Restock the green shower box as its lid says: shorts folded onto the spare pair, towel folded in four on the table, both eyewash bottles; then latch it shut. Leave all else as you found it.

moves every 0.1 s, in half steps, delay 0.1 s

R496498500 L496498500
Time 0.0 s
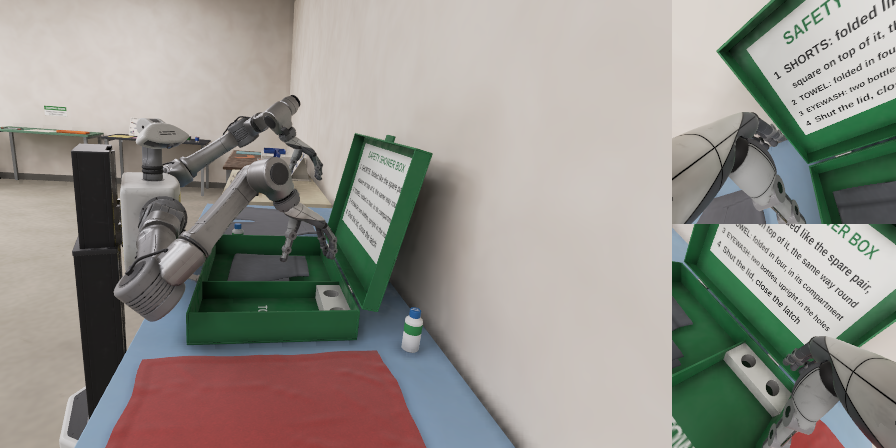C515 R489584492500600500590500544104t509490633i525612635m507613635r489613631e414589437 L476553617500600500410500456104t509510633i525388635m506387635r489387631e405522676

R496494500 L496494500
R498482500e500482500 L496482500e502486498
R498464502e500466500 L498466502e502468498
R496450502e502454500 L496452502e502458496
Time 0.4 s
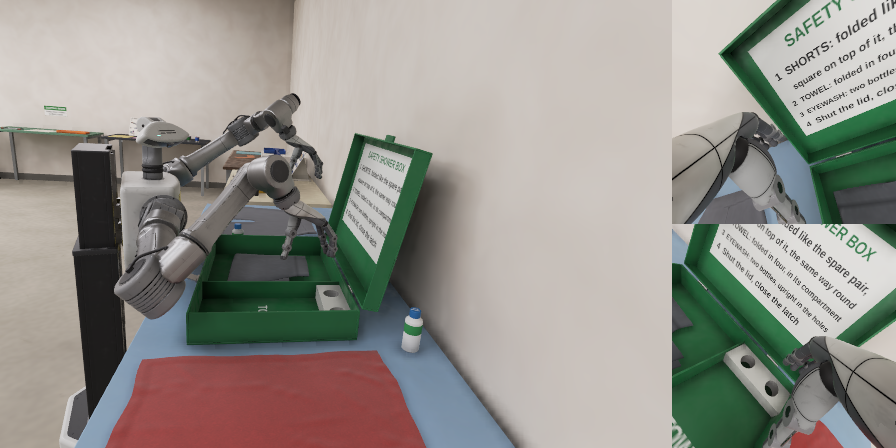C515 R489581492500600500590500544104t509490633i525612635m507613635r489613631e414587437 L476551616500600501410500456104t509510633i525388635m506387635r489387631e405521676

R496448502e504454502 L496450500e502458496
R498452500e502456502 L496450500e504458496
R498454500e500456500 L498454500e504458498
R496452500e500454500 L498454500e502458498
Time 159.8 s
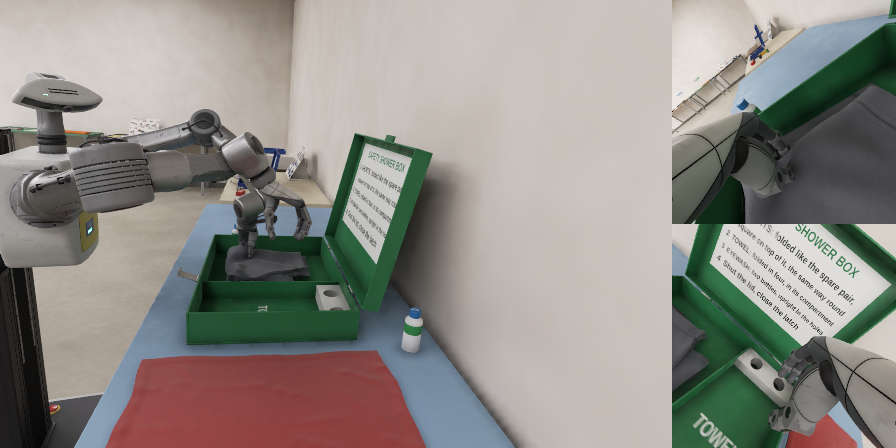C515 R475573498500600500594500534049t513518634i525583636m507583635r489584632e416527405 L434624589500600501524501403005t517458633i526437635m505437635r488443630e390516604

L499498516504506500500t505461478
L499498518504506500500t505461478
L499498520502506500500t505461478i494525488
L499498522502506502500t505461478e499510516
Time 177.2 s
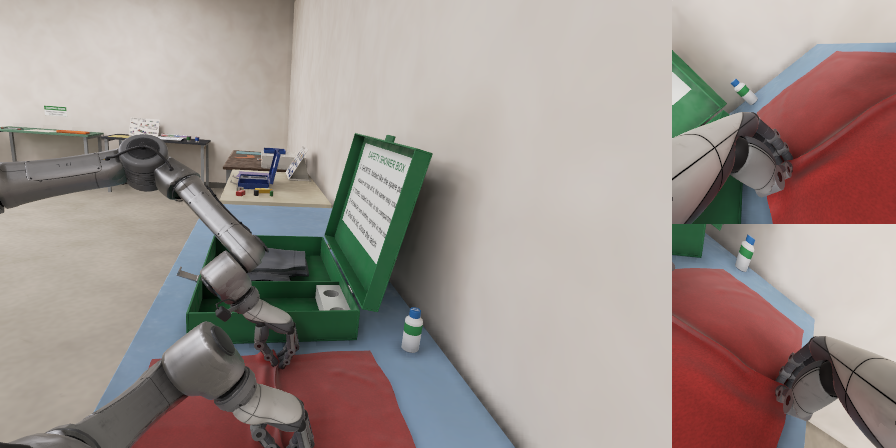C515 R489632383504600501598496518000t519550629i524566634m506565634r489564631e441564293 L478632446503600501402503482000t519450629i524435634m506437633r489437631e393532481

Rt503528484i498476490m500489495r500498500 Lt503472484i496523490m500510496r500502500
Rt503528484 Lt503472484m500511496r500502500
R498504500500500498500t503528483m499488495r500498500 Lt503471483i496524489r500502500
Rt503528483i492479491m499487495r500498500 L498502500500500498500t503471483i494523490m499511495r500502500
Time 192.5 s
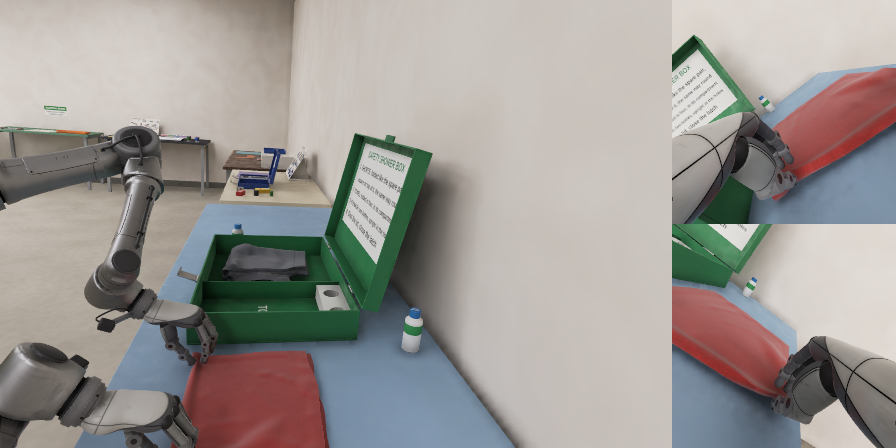C515 R449628376531595506593469517015t516534634i525565635m506565635r489565632e436576285 L437628438531595506407532483014t516466635i525436635m507435635r489436631e384528493

R494498500500500502500t500497500i500505500m500505500r500505500e502494504 L494496498500500502500t500502499i500495500m500496500r500495500
R494498498500500502500t500499500i500503500m500503500r500503500e502492502 L494498498500500502500t500501500i500499500m500499500r500499500
R494498498500500502500t499496500i500505500m500505500r500505500 L494498500500500502500t499504500i500496500m500496500r500496500
R492498498498500504500t500498500i500502500m500502500r500502500 L492498498500500504500t500502500m500498500
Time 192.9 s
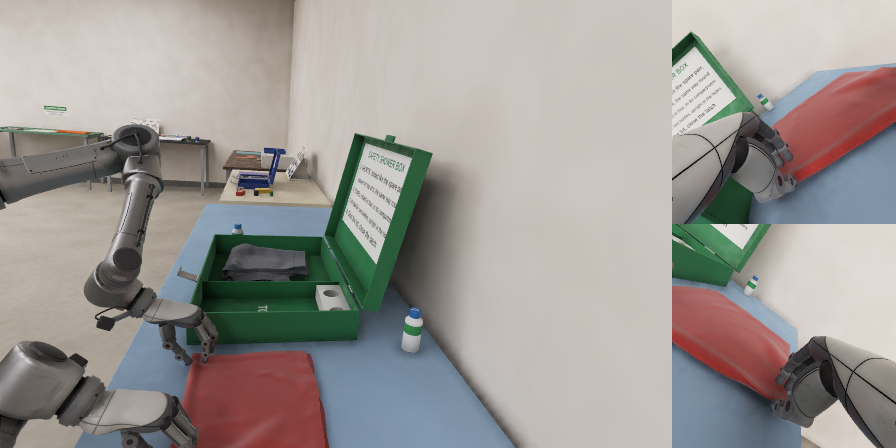C515 R448628376529595506594470517022t515532634i525569635m506570635r489570632e437575285 L436628438529595505406530483019t516467634i525432635m507432635r489431631e383527493

R492496498498500504500t499495500i500504500m500505500r500505500 L492498498498500504500t499505500i500494500m500494500r500494500
R492496498498500506500t500498500i500502500m500502500r500502500 L494496498498500506500t500502500i500498500m500498500r500498500
R492494498498500508500t499495500i500505500m500505500r500505500 L492494500499500510500t499504500i500496500m500496500r500496500
R490490499499500510500t500498500i500502500m500501500r500501500 L490490499499500512500t500502500i500499500m500499500r500498500
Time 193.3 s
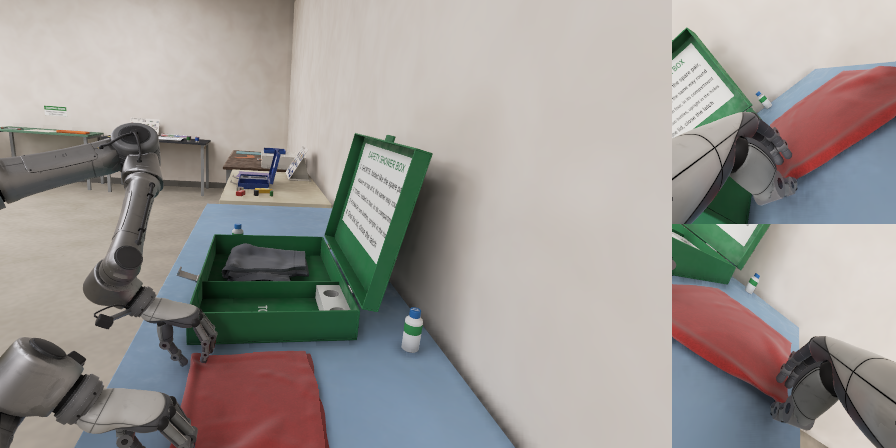C515 R446628375526596505595474517030t515528634i525574635m506574635r489575632e437574285 L435628438526596505405526482028t515471634i525427635m507427635r489427631e383526493

R490486499499500512500t499495500i500505500m500504500r500504500 L488488499497500512500t499505500i500495500m500495500r500495500
R490484499497500512500t500498500i500502500m500502500r500501500 L490484499497500512500t500502500i500498500m500498500r500498500
R492482500497498512500t499495500i500505500m500505500r500505500e500490494 L492482498499500512500t499504500i500496500m500495500r500496500
R498478500499496512500t500498500i500501500m500502500r500502500e493502488 L498478498499498510500t500502500i500499500m500499500r500499500
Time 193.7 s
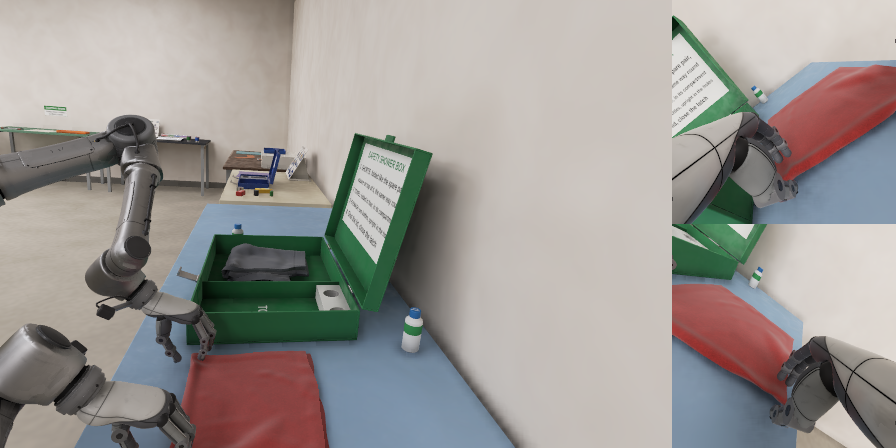C515 R444626375518598503597482518038t514524634i525578635m506578635r489578632e437571284 L433625438517598503403518482035t514475634i525424635m507423635r489423631e381521493

R504472500499494510500t499496500i500504500m500504500r500504500e491508484 L502472500496494508500t499505500i500495500m500496500r500496500
R508466502498494508500t500498500i500501500m500502500r500502500e493502488 L504464502496492508500t500502500i500498500m500499500r500498500
R512460503498492506500t500497500i500503500m500503500r500503500 L504460502498492508500t499504500i500495500m500495500r500495500
R516458503498492506500 L506458502498492508500t500501500i500499500m500498500r500498500
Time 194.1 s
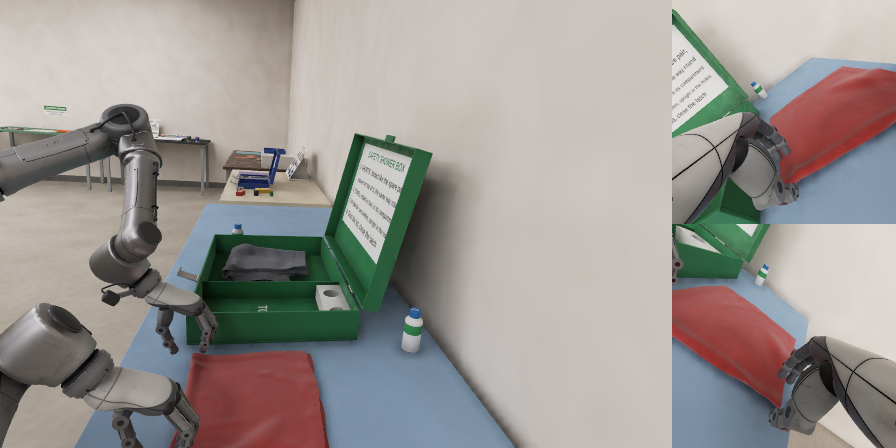C515 R445621375510599503597489521044t514521634i525581635m506581635r489582632e436571281 L433621437511599502403511479041t514478634i525420635m507421635r489420631e378515492

R518460503498492506500t500498500i500502500 L508460502498492506500t499503500i500497500m500497500r500497500
R520460505498492504500 L510462501498494506500
R522462505500490502500 L508464502498494504500
R526464504500488502500 L508466504500494502500e490478495
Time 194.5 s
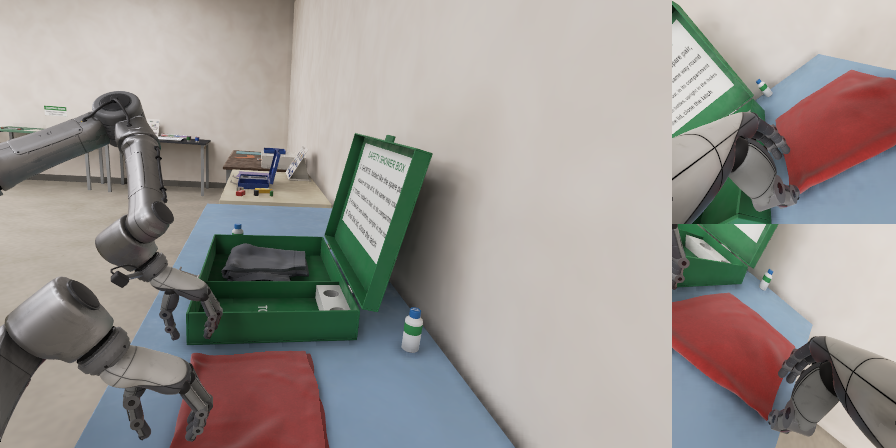C515 R449612376505600501596495528049t513518634i525583635m507583635r489584632e436564279 L435612438505600502404505473048t513481634i525417635m507417635r489416631e376508491

R528466506500488502500 L510466501500494502500e493480490
R532466506500490500500 L512466501e494484494
R535466508500490500500 L514466503498496500500e492486496
R539466508500490502500 L514468503498494500500
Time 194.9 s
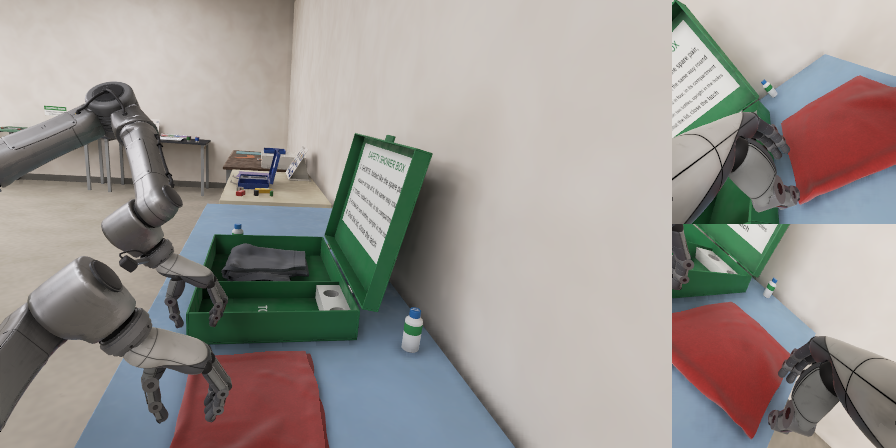C515 R455605377504600501593496536049t513518634i525584635m507583635r489584632e435557277 L437604438503600501405504469049t513482634i525416635m507417635r489416631e373504489

R543466508500488502500 L516468503500494502500
R547466507500488500500 L516468501500494502500
R549468509500490500500 L518468501500494502500
R551468509500490500500e504480508 L520468503500494500500
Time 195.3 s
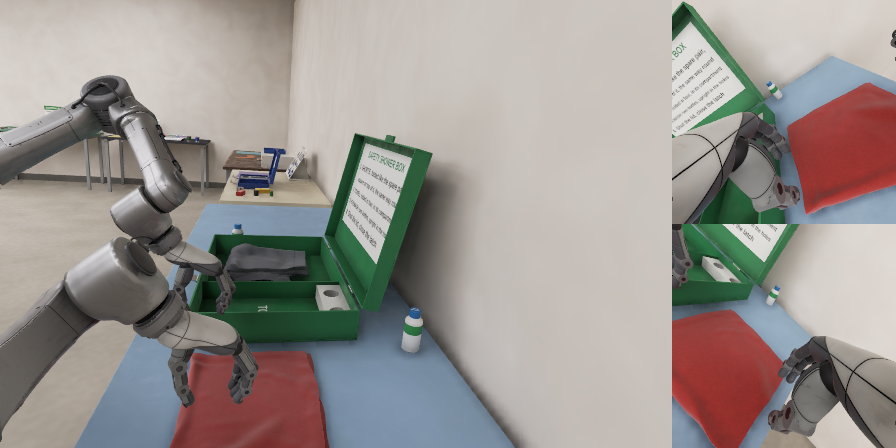C515 R465598378502600501590498544049t513518634i525584635m507583635r489584632e435552277 L441598439502600501406502465049t513482634i525416635m507417635r489416631e372501488

R555468511500490500500e505478514 L520468503498496500500e502496494
R559468511500490500500 L520470503498496502500
R561470513500488500500 L520470505500494502500
R565468512500488500500 L524468503500494500500
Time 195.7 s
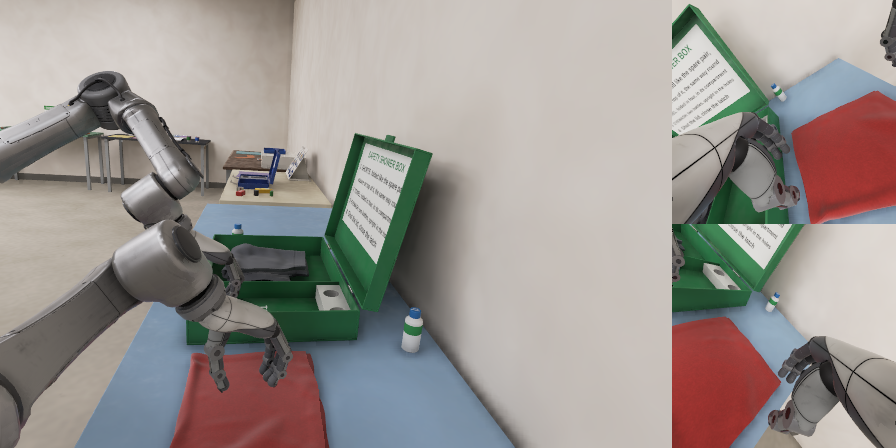C515 R477592381501600500586499550049t513518634i525584635m507583635r489584632e436548279 L446592439501600500408501461049t513482634i525416635m507417635r489416631e372499487

R567470512500490500500 L524472503500494500500
R559474511500492500500 L522474503
R532484506 L512484501498498500500
hold
